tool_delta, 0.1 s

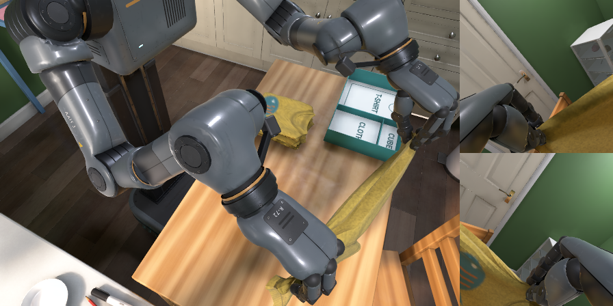R 98 394 103, 19 96 -19, 70 -27 -66, 1, tips 15 33 125, 24 50 125, 6 51 126, -13 48 121. L 321 394 324, 19 96 -19, -69 26 67, 0, tips 16 -37 124, 24 -52 125, 6 -52 125, -13 -47 121. Base. Camera 1541, -1 80 60, 100 1 0

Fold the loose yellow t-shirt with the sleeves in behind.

R496506502499499502499t505533486i498482492m500488494r500499500 L505489503501501502500t504468485i498520491m500509496r500500500 B500500500
